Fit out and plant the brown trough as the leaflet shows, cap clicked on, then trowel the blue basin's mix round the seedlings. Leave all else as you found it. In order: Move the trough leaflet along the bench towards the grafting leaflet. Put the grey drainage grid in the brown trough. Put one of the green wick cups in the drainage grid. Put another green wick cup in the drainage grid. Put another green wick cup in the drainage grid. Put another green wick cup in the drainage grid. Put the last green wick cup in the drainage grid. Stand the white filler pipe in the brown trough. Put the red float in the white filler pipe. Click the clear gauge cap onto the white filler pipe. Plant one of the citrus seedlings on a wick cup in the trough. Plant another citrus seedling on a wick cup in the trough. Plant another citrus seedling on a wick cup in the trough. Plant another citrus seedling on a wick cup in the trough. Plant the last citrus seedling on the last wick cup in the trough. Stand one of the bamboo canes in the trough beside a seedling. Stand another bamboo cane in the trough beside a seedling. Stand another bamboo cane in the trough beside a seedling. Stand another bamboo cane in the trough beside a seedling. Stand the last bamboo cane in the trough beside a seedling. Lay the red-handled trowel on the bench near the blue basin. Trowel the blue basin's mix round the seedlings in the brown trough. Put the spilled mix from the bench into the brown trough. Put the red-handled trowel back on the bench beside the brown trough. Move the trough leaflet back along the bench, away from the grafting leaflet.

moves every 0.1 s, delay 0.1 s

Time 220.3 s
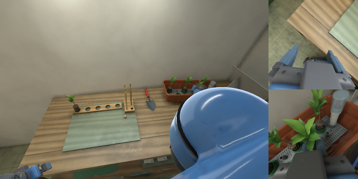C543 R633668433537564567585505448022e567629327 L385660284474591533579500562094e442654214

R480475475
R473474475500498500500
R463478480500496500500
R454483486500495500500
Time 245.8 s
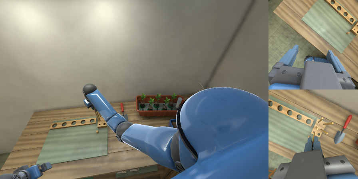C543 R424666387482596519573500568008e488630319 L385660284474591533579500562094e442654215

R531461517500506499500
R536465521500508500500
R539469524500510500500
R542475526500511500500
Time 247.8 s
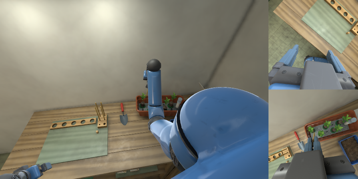C543 R529633417503588547599504487008e528635331 L385660284474591533579500562094e441654215

R555499502499514500500
R552499511497515501500
R548500519496516502500
R540505526494516502500
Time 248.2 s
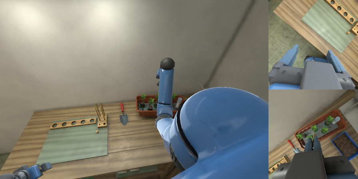C543 R552633419512589543594505465008e538633333 L385660284474590534579500562094e441654215

R534513530492516503500
R528525528492516503500
R523536524492514502500
R517544518494511502500
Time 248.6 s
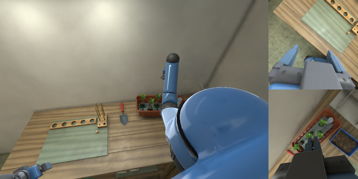C543 R567641431516595528582503443008e544622343 L385660284474591533579500562094e442654214

R511549513496508501500
R506553508497505501500
R502549504
R500531501500501500500
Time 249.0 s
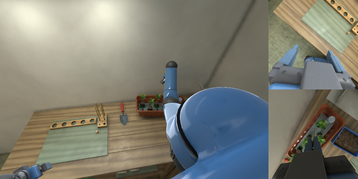C543 R572663436517597519575500434008e546616347 L385660284474591533579500562094e441654215

hold
hold
hold
R498505500
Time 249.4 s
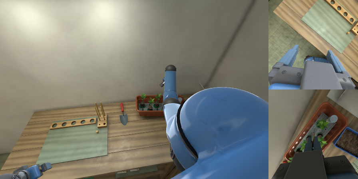C543 R572668437517597519575500433008e546617347 L385660284474591533579500562094e442654215

R498512501500499500500
R499516501
R499518501
R499519500
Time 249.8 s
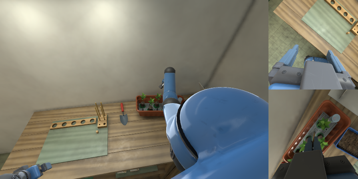C543 R572674437517597519575500434008e546617347 L385660284474591533579500562094e442654215

R500517499
R500510499
hold
R500500500
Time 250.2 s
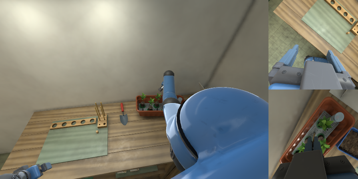C543 R572680437517597520575500434008e546616347 L385660284474591533579500562094e442654215

hold
hold
R500500500500500500516
hold
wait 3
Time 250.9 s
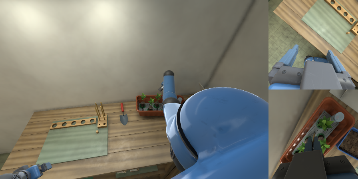C543 R572680437517597520575500434014e546616347 L385660284474591533579500562094e442654215

hold
R500497499
R497484496
R493471493
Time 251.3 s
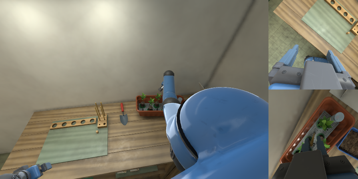C543 R572680437517597520575500434024e546616347 L385660284474591533579500562094e442654215

R482469491500496500500
R469475488500491500500
R458484486500486500500
R450492485499483500504
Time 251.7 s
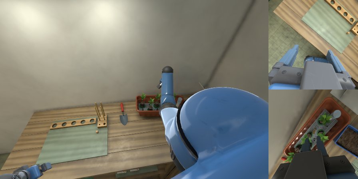C543 R564668433516596521579500439024e542623342 L385660284474591533579500562094e441654215

R447496485499481500500
R447497485500481500500
R447497485500482500500
R446498485499481500500
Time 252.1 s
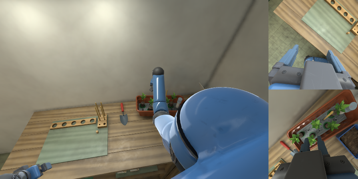C543 R541665426510596525593500463028e534631335 L385660284474591533579500562094e442654215

R446499485499481501500
R447500484500482501500
R448499485500482500500
R447500485500481500500
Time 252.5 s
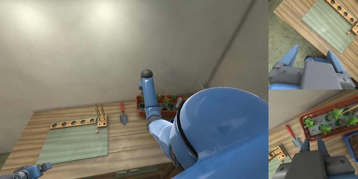C543 R517664420502596526600500491028e525635330 L385660284474591533579500562094e442654215

R447501485500481500500
R448501484500482500500
R448501484499482501500
R448502484499481501500
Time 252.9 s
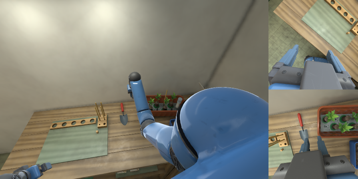C543 R494665413496596526598499520028e517637326 L385660284474591533579500562094e442654215

R448503484500481500500
R447503484500482500500
R448503484500482501500
R448504484500481501500
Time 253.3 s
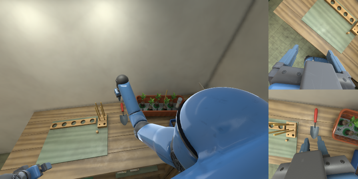C543 R470666406488597523588499547028e509636324 L385660284474591533579500562094e442654215

R448504484500481500500
R448505484500482500500
R449509485500483501500
R454511487500484501500
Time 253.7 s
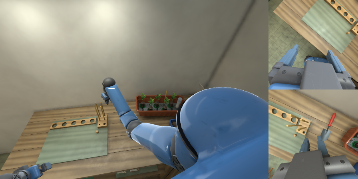C543 R446668399482597519571500570028e499633324 L385660284474591533579500562094e442654215

R473507492500490500500
R492502497
hold
hold
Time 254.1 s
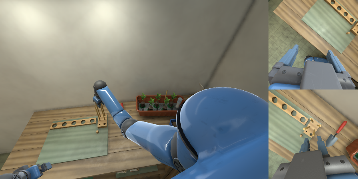C543 R434672395480597515559500580028e494630324 L385660284474591533579500562094e442654215

hold
hold
R501500500
hold
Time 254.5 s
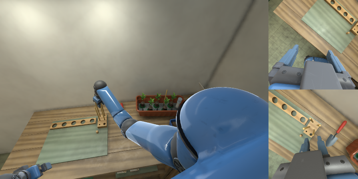C543 R434671395479597515560500580028e494630324 L385660284474591533579500562094e441654215

hold
hold
R498510503
R494520505
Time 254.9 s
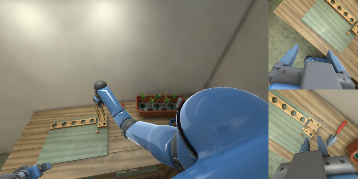C543 R434672395479597516560500580028e494630324 L385660284474591533579500562094e442654215

R494522504
R495520503
R496518503
R496516502
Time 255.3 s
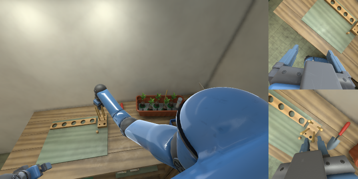C543 R432682397480597515560500580028e493628325 L385660284474591533579500562094e442654214

R498509501
R500502500500500501500
hold
R500500500500500500472
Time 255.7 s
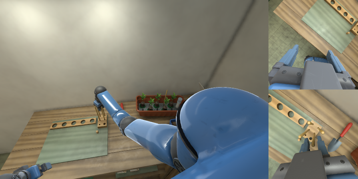C543 R431685398479597515560500580028e492627326 L385660284474591533579500562094e442654215

R500500500
hold
hold
hold
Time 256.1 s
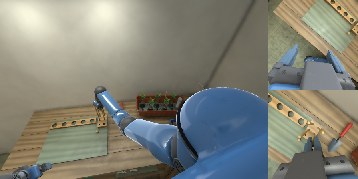C543 R431685398479597515560500580008e492627326 L385660284474591533579500562094e442654215

hold
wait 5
R499500500
hold
hold
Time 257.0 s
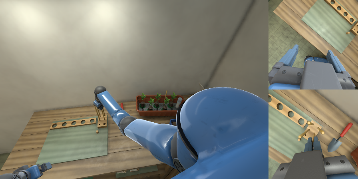C543 R430685398479597515560500580008e492627326 L385660284474591533579500562094e441654215

hold
R500487499
R500475499
R500472499
R501471500
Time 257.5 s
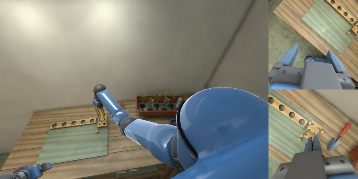C543 R430680397479597515560500580008e492627325 L385660284474591533579500562094e442654214

R503464502500501500500
R507458504500502500500
R515456508500505500500
R523456512500508500500
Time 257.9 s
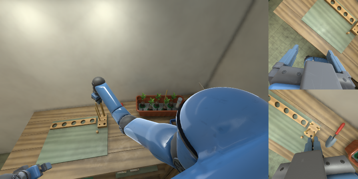C543 R432664398479596516561500579008e492626327 L385660284474591533579500562094e442654215

R529459515500510500500
R532462519499512500500
R535466523499515500500
R537471525500517500500
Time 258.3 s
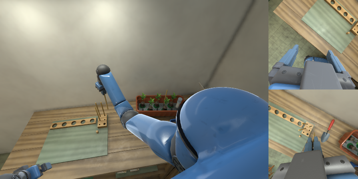C543 R444646405481596519572501569008e494622333 L385660284474591533579500562094e442654215

R539477527501518500500
R541482527501518500500
R544486526501518500500
R546489525501517500500
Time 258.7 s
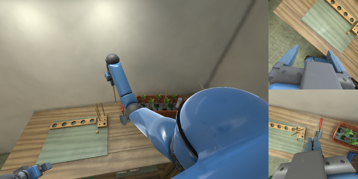C543 R461635416486596524588501547008e500618340 L385660284474591533579500562094e442654215

R548491523501517500500
R549493521501517500500
R550495519500518500500
R551496517500518500500
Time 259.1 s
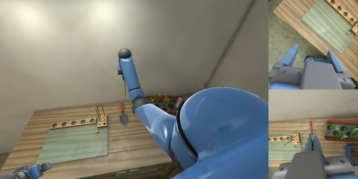C543 R482631427493596528597501522008e508615345 L385660284474591533579500562094e442654215

R551498514500517500500
R552500511500517500500
R553502509499516500500
R553504508499516500500
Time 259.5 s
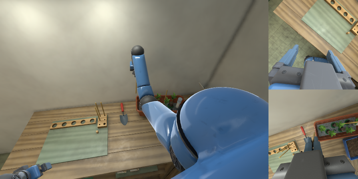C543 R506630433500596528600501495008e518614349 L385660284474591533579500562094e442654215

R548505507499517500500
R541507505499518500500
R528510502499518499500
R516514500499518499500
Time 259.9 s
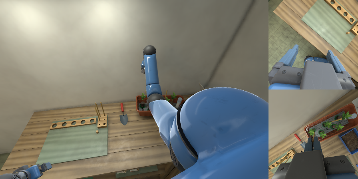C543 R527633436507597525595501469008e527613351 L385660284474591533579500562094e441654215

R509525499500517500500
R507537499500517500500
R509546500500514500500
R511549501501511500500
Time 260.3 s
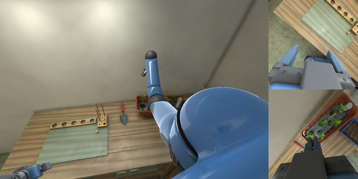C543 R533644436514597521583500444008e528615349 L385660284474591533579500562094e442654215

R511551501501508500500
R507548501501504500500
R503529500500502500500
R500508499
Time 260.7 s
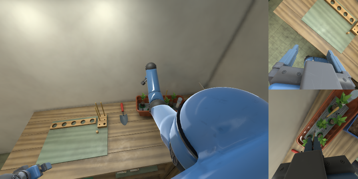C543 R537667437516597520575501434008e529620346 L385660284474591533579500562094e441654214

hold
R500499499
hold
R500504500
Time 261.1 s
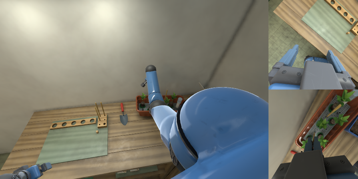C543 R537669437517597519575501434008e530620346 L385660284474591533579500562094e442654215

R500508500501499499500
R500513499
R500517499500500500500
R500519499
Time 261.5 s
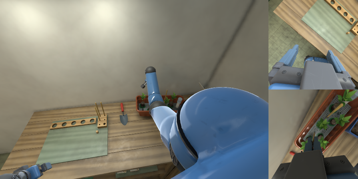C543 R537672437517596520575500434008e529621345 L385660284474591533579500562094e441654215

R500518500
R500511500
hold
hold
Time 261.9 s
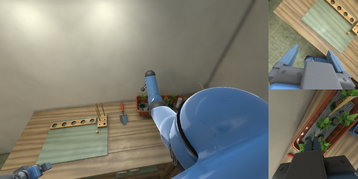C543 R537680437517597520575500434008e530621345 L385660284474591533579500562094e442654215

R500499499500500500516
hold
R500500500
hold
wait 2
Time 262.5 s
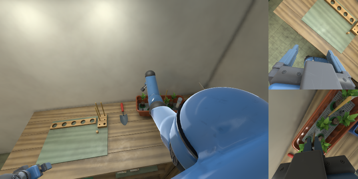C543 R537680437517597520575500434019e530621345 L385660284474591533579500562094e442654215

R500497499
R497484497
R493471493500499500500
R483469489500496500500
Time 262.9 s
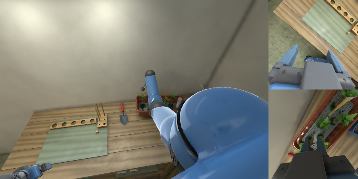C543 R537677436517597520575500434024e529622344 L385660284474591533579500562094e441654214

R473475486500491500500
R463484484500487500500
R455492483499484500504
R451496483499482499500
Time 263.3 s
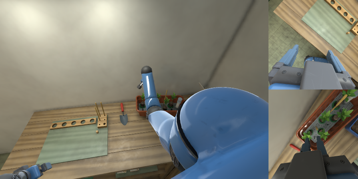C543 R525666431514596523583501444024e525627340 L385660284474591533579500562094e441654215

R452497483500481500500
R453497483500482500500
R453498482499482500500
R452499482499482500500
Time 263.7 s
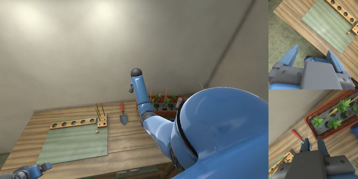C543 R504664423508596525595500469028e517631334 L385660284474591533579500562094e442654215

R453500483500482500500
R453500483500482501500
R453500483500482501500
R453501483500482500500
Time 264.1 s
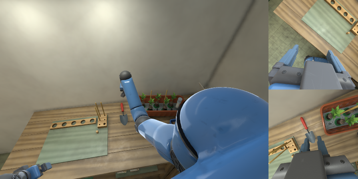C543 R482664415501597526600500497028e510633329 L385660284474591533579500562094e442654215

R453502482500482500500
R453503482500482500500
R453503482499482500500
R453503482499482500500
